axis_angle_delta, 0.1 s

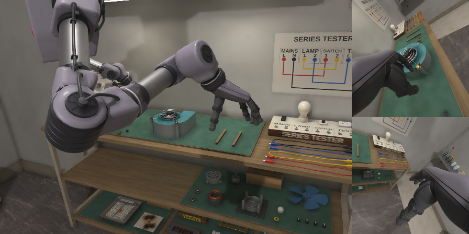R 380 -360 334, 0 0 -100, 100 0 0, 96, tips 15 -12 123, 26 105 124, 5 106 125, -16 106 122, -40 102 103. L 271 404 151, 0 0 -100, -89 45 0, 24, tips 15 -19 124, 23 -74 125, 5 -43 74, -11 -40 66, -27 -37 60. Base. Camera 14 -1006 667, 28 88 -38, 94 -33 -8

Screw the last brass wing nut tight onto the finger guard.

right position: 0.0 0.0 0.0; thumb: 0.0 0.0 0.0; index: 0.0 0.0 0.0; middle: 0.0 0.0 0.0; ring: 0.0 0.0 0.0; little: 0.0 0.0 0.0
left position: -0.5 0.1 -0.2; rotation: 0.25 -0.22 0.94 2.1; gripper: 2.5; thumb: 0.0 0.0 0.0; index: 0.0 0.0 0.0; middle: 0.0 0.0 0.0; ring: 0.0 0.0 -0.1; little: 0.0 -0.1 0.0
base: 0.0 0.0 0.0
